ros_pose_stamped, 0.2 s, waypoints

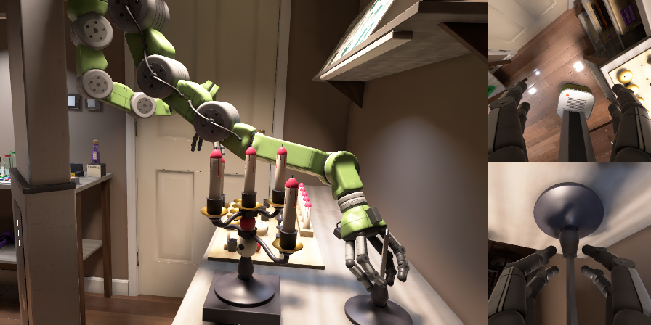R 348 -749 887, -15 -62 -77, 97 -25 1, 38, tips 18 -27 147, 18 27 147, -18 26 146, -18 -27 147. L 547 180 1012, 0 0 -100, 17 -99 0, 126, tips 18 74 147, 18 -74 147, -18 -74 147, -18 74 147. Base. Camera -275 -1037 1217, 64 75 -17, 77 -64 4
right_pose: {position: {x: 0.3485, y: -0.7494, z: 0.8870}, orientation: {x: 0.743, y: 0.576, z: -0.268, w: 0.213}}
right_gripper: {position: 0.0382}
right_thumb: {thumb_x: 0.0182, thumb_y: -0.0272, thumb_z: 0.1469}
right_index: {index_x: 0.0184, index_y: 0.0270, index_z: 0.1466}
right_middle: {middle_x: -0.0184, middle_y: 0.0260, middle_z: 0.1464}
right_ring: {ring_x: -0.0184, ring_y: -0.0267, ring_z: 0.1469}
left_pose: {position: {x: 0.5466, y: 0.1800, z: 1.0119}, orientation: {x: -0.996, y: -0.086, z: 0.000, w: 0.001}}
left_gripper: {position: 0.1261}
left_thumb: {thumb_x: 0.0184, thumb_y: 0.0740, thumb_z: 0.1466}
left_index: {index_x: 0.0184, index_y: -0.0741, index_z: 0.1465}
left_middle: {middle_x: -0.0184, middle_y: -0.0741, middle_z: 0.1465}
left_ring: {ring_x: -0.0184, ring_y: 0.0741, ring_z: 0.1465}
base: {forward: 0.0000, left: 0.0000, turn_left: 0.000}

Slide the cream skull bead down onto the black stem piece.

right_pose: {position: {x: 0.3563, y: -0.7217, z: 0.9005}, orientation: {x: 0.740, y: 0.586, z: -0.257, w: 0.210}}
right_gripper: {position: 0.0400}
right_thumb: {thumb_x: 0.0182, thumb_y: -0.0274, thumb_z: 0.1468}
right_index: {index_x: 0.0184, index_y: 0.0280, index_z: 0.1466}
right_middle: {middle_x: -0.0184, middle_y: 0.0280, middle_z: 0.1463}
right_ring: {ring_x: -0.0184, ring_y: -0.0277, ring_z: 0.1467}
left_pose: {position: {x: 0.5465, y: 0.1802, z: 1.0119}, orientation: {x: -0.996, y: -0.086, z: 0.000, w: 0.001}}
base: {forward: 0.0001, left: 0.0000, turn_left: 0.000}
